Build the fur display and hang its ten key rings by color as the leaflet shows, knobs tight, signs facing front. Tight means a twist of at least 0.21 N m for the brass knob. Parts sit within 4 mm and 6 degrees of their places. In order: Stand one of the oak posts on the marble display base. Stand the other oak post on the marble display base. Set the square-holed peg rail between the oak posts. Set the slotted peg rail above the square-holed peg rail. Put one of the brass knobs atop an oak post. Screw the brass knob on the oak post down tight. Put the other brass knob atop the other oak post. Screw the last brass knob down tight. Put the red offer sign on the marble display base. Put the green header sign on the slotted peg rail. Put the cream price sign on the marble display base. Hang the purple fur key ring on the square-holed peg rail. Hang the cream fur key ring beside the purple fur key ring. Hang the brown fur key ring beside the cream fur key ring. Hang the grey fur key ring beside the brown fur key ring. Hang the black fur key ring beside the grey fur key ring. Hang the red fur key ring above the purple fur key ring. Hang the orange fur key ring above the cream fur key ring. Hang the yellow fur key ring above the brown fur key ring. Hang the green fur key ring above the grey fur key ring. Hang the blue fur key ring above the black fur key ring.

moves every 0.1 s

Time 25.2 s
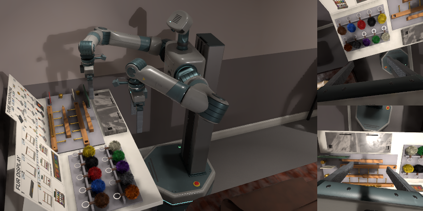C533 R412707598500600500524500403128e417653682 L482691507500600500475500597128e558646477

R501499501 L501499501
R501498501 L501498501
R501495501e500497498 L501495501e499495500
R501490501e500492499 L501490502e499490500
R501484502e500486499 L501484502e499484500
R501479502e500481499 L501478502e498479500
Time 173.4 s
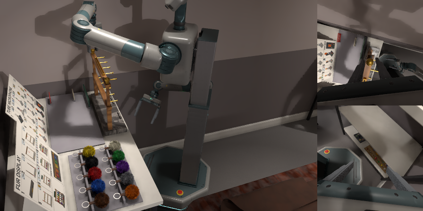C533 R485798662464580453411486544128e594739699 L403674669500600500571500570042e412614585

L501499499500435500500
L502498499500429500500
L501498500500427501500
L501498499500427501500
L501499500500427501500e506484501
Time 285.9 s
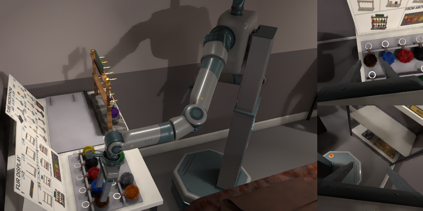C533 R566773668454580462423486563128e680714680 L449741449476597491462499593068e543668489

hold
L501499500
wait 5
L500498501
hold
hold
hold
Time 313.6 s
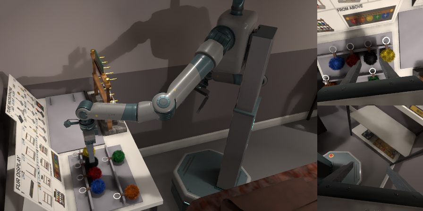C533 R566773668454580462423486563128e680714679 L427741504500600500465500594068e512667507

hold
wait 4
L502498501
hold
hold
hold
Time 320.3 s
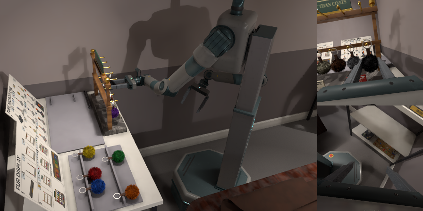C533 R566773668454580462423486563128e680714679 L425732666407500463463501593055e524706618

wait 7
L500500498
hold
hold
hold
L494499496
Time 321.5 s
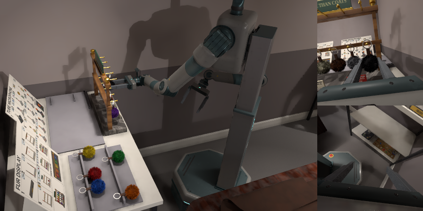C533 R566773668454580462423486563128e680714679 L425733665407500463463500593055e524706618

L487499492
L478499488501500500500
L473500486
L473502487501501500500
L477503489
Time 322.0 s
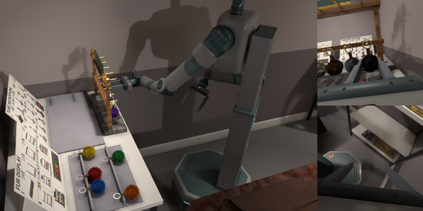C533 R566773668454580462423486563128e680714679 L417733661407500463463500593055e520704618

L484505493
L491506495
L497506497
hold
hold
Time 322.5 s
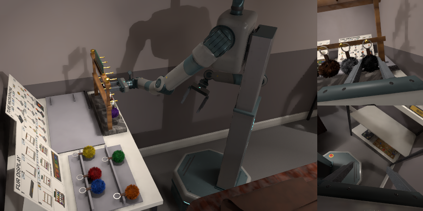C533 R566773668454580462423486563128e680714679 L413735660407500464464500593055e518702618

hold
hold
L500500499500500500513
hold
hold
hold
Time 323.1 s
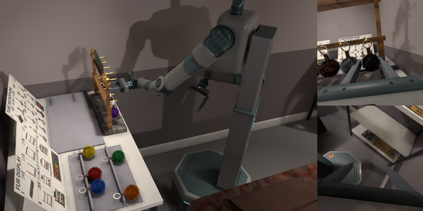C533 R566773668454580462423486563128e680714679 L413736659407500464464500593068e518702619

L505498501
L513498504
L525499508
L539499513
L548495509501500498500
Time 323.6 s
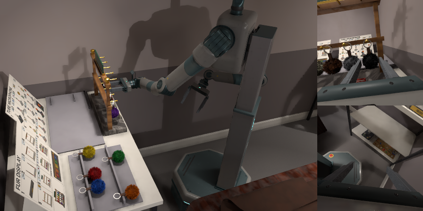C533 R566773668454580462423486563128e680714679 L419736662407500464464500593068e522704618

L550487498502499497500e520523473
L546478481502499495500
L538470464502499494500
L532465450503498494500
L528464438503498493500
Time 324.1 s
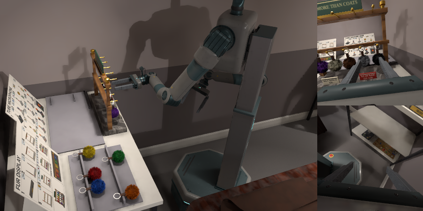C533 R566773668454580462423486563128e680714679 L436728656407508464463500593068e529714601

L528466430504497492500e509514432
L528472423504497490500e512511430
L530478419504497490500e526513435
L531486417504497489500e535513437
L533493416505497489500e548514443
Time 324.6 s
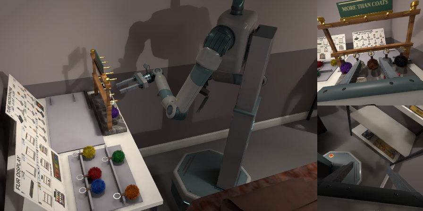C533 R566773668454580462423486563128e680714679 L447718627410524463461499592068e537720575

L533498415505496489500e546509442
L532503415505496488500e542502438
L529505414505497488500e533494433
L524507413505497487500e528487427
L518508412506498487500e523480424
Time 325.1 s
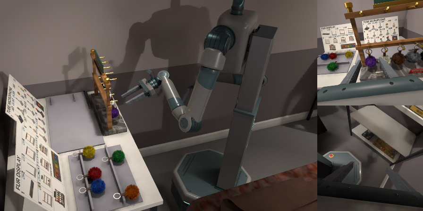C533 R566773668454580462423486563128e680714679 L460719594417541462458499591068e553720549

L511508413506498487500e520473423
L504508413506498487500e516466422
L497508414506499487500e513459424
L490508415506499486500e510454427
L485508416506500486500e508451432
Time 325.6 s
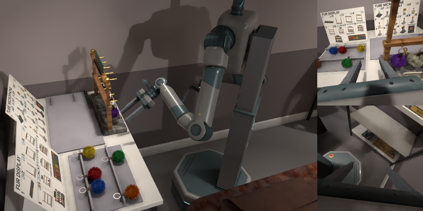C533 R566773668454580462423486563128e680714679 L461723560427559466457499590068e560707519

L480507418505500487500e505449439
L476507419505501487500
L472507421505501488500
L470507422506501488500
L468507423505501488500e491457467
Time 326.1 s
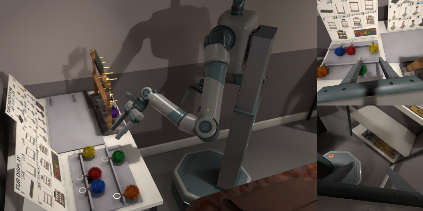C533 R566773667454580462423486563128e680714679 L452727528438573472458500591068e561688498

L468508423505501489500e486459472
L467510423504501490500
L467514424504500490500
L469519428504500491500
L473524436503500493500
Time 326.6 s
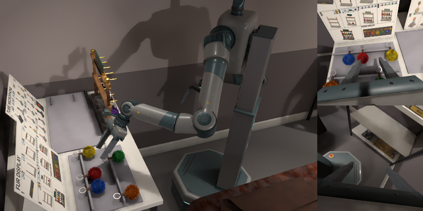C533 R566773667454580462423486563128e680714679 L440732500449583477459500591068e554674489

L481525452502500495500
L489523470501500497500
L496516485
L499508495
hold
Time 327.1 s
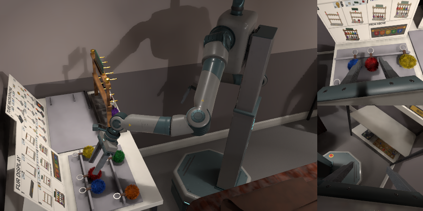C533 R566773668454580462423486563128e680714680 L434741484454586480459500591068e548672490

hold
hold
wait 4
L501498502
hold
L501498502
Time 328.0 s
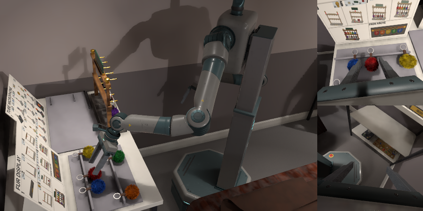C533 R566773668454580462423486563128e680714679 L434741485454586480459500591068e548672490

hold
hold
L500507502500502499500
L499516504500504499500
L499528504500505499500
L499534503500505500500e496511508
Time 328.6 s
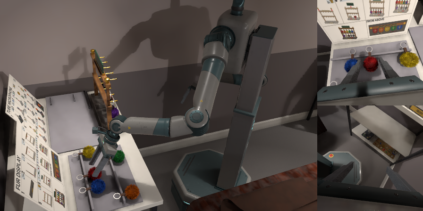C533 R566773668454580462423486563128e680714679 L433747485454587481463500593068e547673491

L500532502500503500500
L500525502
L501515501
hold
hold
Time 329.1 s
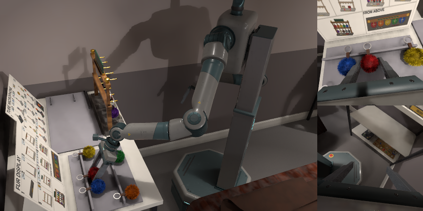C533 R566773668454580462423486563128e680714679 L433755486454587482464500593068e546677493

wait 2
L501499501500500500460
L501499501500500500460
L501499501500500500460
L501499501500500500490
L501499501500500500490
L501499501500500500490
L501498500
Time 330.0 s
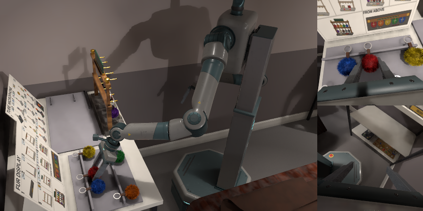C533 R566773668454580462423486563128e680714679 L433756486454587482464500593055e546677493

L501491500
L501484500
L501473500
L502467501
L504461504
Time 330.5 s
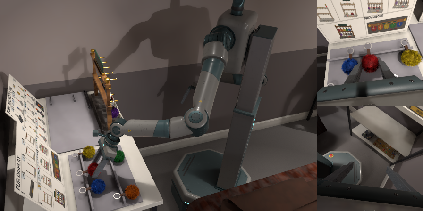C533 R566773668454580462423486563128e680714680 L433748486454587482464500593055e547674491

L510460508500499501500
L519460517499498503500
L529462526497496506500
L540466536495494511500
L547470541493491516500
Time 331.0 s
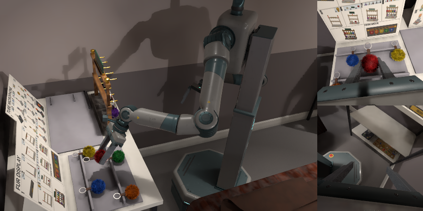C533 R566773668454580462423486563128e680714680 L440735493450584479461501592055e556673488

L550474544491489520500
L550476545489488522500e557549529
L546477546488489523500
L542477547487489523500
L537476549487491524500
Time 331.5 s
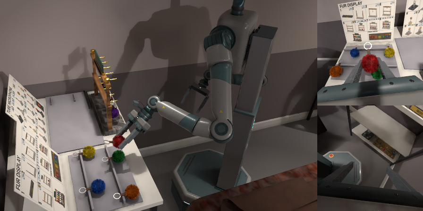C533 R566773668454580462423486563128e680714679 L460725512433561457447501585055e578691499

L532476551486492524500e534551556
L525474554485494524500e528547558
L519473557484495524500e522543559
L511471561483498525500e515538558
L505470565483501526500e509534555
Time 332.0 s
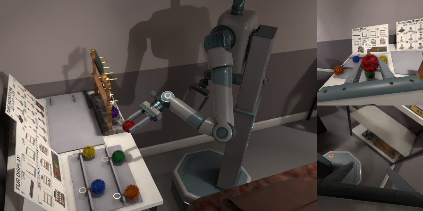C533 R566773668454580462423486563128e680714679 L469715532423527443441501580055e589709521

L496468570482504528500e500529550
L490467575481507529500e491525544
L485466580481510530500e481520537
L484467584482512530500e473516531
L485469586483513529500e467513527
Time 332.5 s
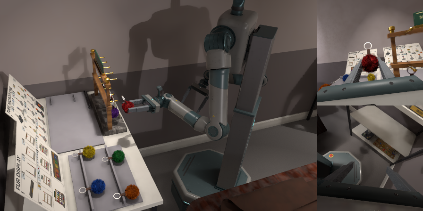C533 R566773668454580462423486563128e680714679 L464703561416482449448499586055e585719538

L488473587485514528500e463511526
L492479584488513524500e463510529
L495485579490511520500
L490491564494508513500
L484495547496506507500
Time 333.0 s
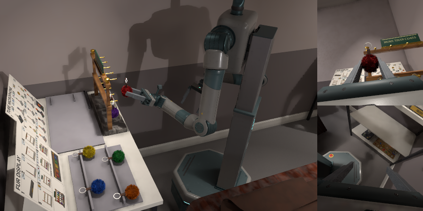C533 R566773668454580462423486563128e680714679 L460696591419452465461499592055e571723550

L478497526
L477498511499502501500
L483499502
hold
hold
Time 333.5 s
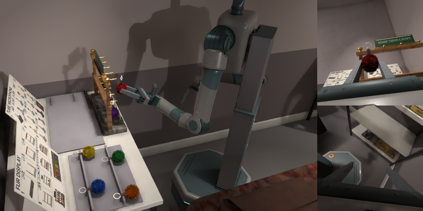C533 R566773668454580462423486563128e680714679 L453696595419450468463500593055e564724554

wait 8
L501500499
hold
hold
hold
L495499496
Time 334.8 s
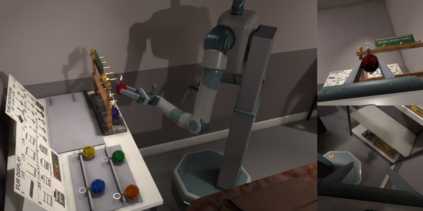C533 R566773668454580462423486563128e680714679 L453696595419450468463500593055e564723554

L488499492
L480498488500500499500
L475499486
L475501487
L478504490
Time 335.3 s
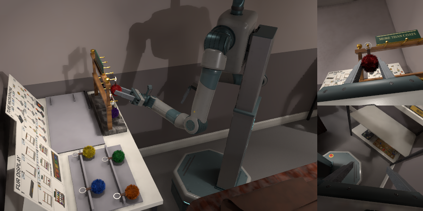C533 R566773668454580462423486563128e680714679 L444696590419451468463500593055e559722552

L485506493501500499500
L491507496
hold
hold
hold
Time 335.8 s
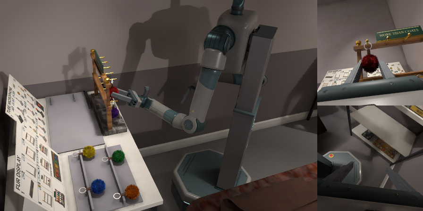C533 R566773668454580462423486563128e680714679 L441698589419451468463500593055e556722553

hold
L501501499500500500514
hold
hold
hold
L505500502
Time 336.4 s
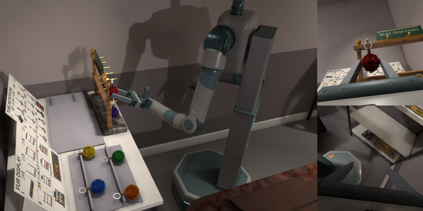C533 R566773668454580462423486563128e680714679 L441699589419452468463500593069e556722552

L511505504
L522511508
L533519511
L538522506
L538522494500500499500
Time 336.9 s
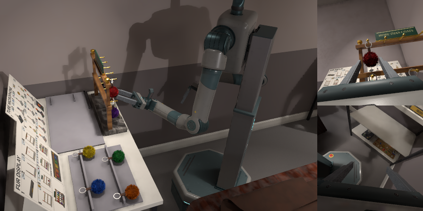C533 R566773668454580462423486563128e680714679 L449704592419452468463500593069e562723553

L532520474500500495500
L524518452502499489500
L516517436503498481500
L510516428506497474500
L506514427507497470500e536477447
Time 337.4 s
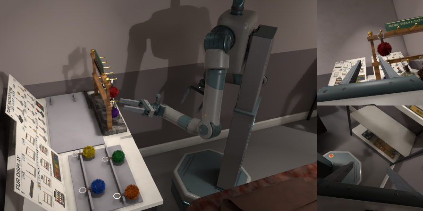C533 R566773668454580462423486563128e680714679 L458712574412468465462504592069e577719539

L504513430508497468500e527474448
L503512434508497468500e517472450
L503512439509496468500e507470451
L503513442509496468500e497467451
L503513444509496468500e489464450
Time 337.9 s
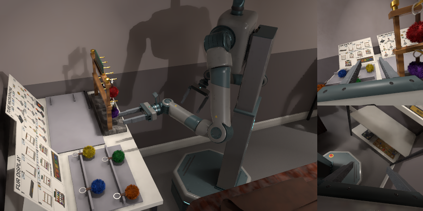C533 R566773668454580462423486563128e680714679 L460717547409511459460510591069e584708518

L504513445510496469500e485460449
L505513444510496470500e482454448
L507513443511496471500
L508512441511497471500
L511512439512497472500
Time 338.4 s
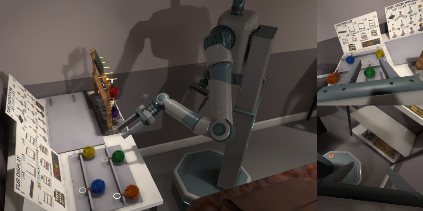C533 R566773667454580462423486563128e680714679 L461722527422548460461513591069e579690498

L513511437513497472500
L516510434514497473500
L518509431515497475500e507451471
L521508428515498477500e516476487
L524508426515499479500e517490495
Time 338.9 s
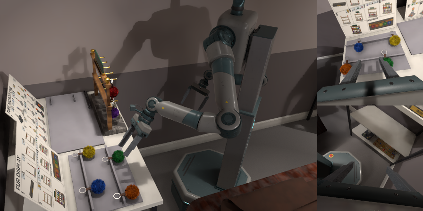C533 R566773667454580462423486563128e680714679 L468728497449581471462509592069e580669484

L526510425515500481500e514502502
L527513425514501482500e505496498
L526518430512501484500e497492496
L523523438509501486500
L517526452506500489500
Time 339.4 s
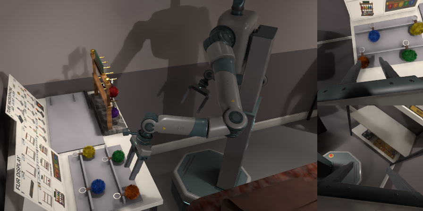C533 R566773667454580462423486563128e680714679 L478734469470595488465501594069e582667483

L511526468
L506521483501500497500
hold
hold
hold
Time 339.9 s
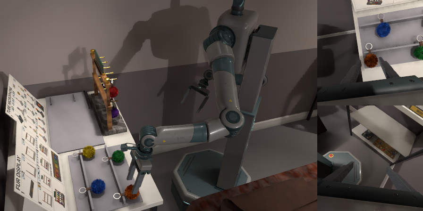C533 R566773667454580462423486563128e680714680 L480741460476597491465500594069e580667483

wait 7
L500499502
hold
hold
hold
hold
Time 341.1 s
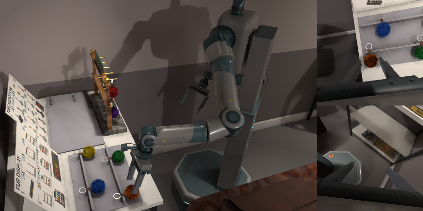C533 R566773667454580462423486563128e680714680 L480742460476597491465500594069e580667483

L499507501
L498517502
L498528502
L498535503
L499532502
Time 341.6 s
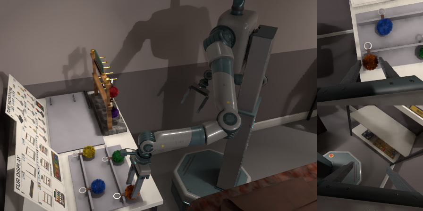C533 R566773667454580462423486563128e680714679 L480751461476597491465500594069e578670485

L500526502
L500515501
hold
hold
hold
hold
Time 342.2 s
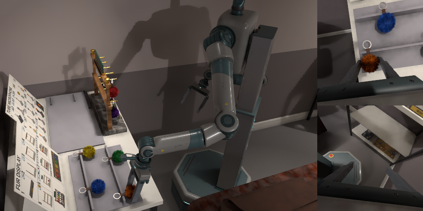C533 R566773667454580462423486563128e680714679 L479756461476597491465500594069e577673486

L501499501500501500460
L501499501500501500460
L501499501500500500460
L500499501500500500490
L500499501500500500490
L500499501500500500490
L500494501
L500487501
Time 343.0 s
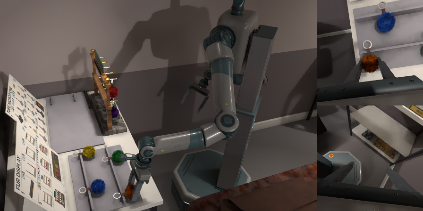C533 R566773667454580462423486563128e680714680 L480756461476597491465500594055e577673486

L500477500
L500468500
L500462505499500501500
L498459514498500504500
L495460530495499508500
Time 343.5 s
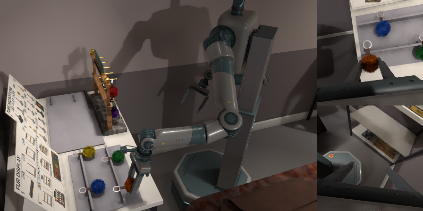C533 R566773667454580462423486563128e680714680 L479745462474596490465500594055e579669484

L492462548492498513500
L489466562488498517500
L487471570485497520500
L486475572483497522500
L485477571482497524500
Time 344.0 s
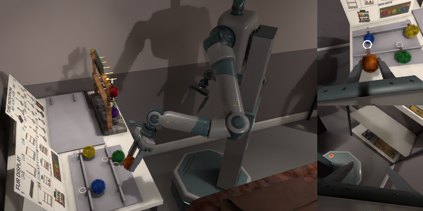C533 R566773668454580462423486563128e680714679 L476733481458588476462507592055e589678490

L486478568482497524500
L487479567481498524500
L488479566481498524500e502554551
L488479566481499524500
L488479566481500524500
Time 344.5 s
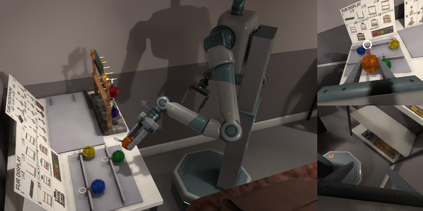C533 R566773668454580462423486563128e680714679 L470725510434558452454519587055e590699508

L489478569482501524500e502547562
L489478573482502524500e502542563
L490476578483504524500e501537562
L490475582485506524500e500531560
L491473586488507523500e498526555
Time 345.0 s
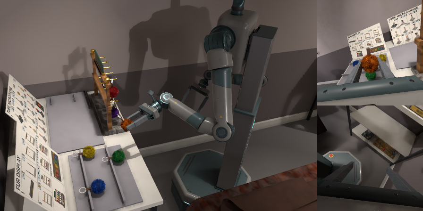C533 R566773668454580462423486563128e680714679 L465717538420523445449523583055e590716533

L492472588491509522500e495521550
L493469589495510521500e491518545
L495466588498511520500e489515542
L498462586501511518500e487513540
L499461585502511517500e484512541
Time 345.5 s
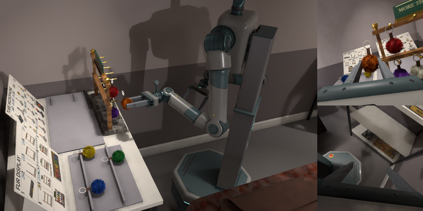C533 R566773668454580462423486563128e680714679 L462706569412497453453517587055e587723552

L498462584504510516500e481511544
L494471583504509515500e476510547
L488483581504508514500e471508548
L479495571503506512500e466505543
L470502556501504510500
